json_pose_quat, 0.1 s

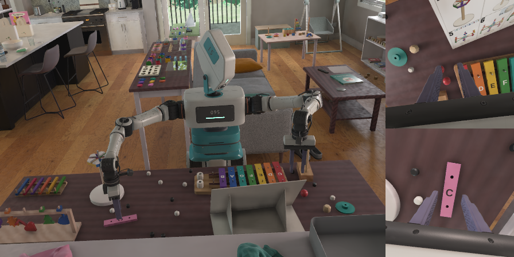R 565 -479 797, 0 0 -100, 97 23 0, 55. L 495 350 934, 0 0 -100, -16 -99 0, 37. Base. Camera 1806 -52 1830, -89 -4 -45, -1 100 -7
{"right": {"position": [0.565, -0.479, 0.797], "rotation": [0.001, 0.619, 0.785, 0.000], "gripper": 0.055}, "left": {"position": [0.495, 0.350, 0.934], "rotation": [0.001, -0.997, 0.080, -0.002], "gripper": 0.037}, "base": [0.000, 0.000, 0.000]}

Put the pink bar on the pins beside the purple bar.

{"right": {"position": [0.564, -0.478, 0.785], "rotation": [0.001, 0.622, 0.783, 0.000]}}
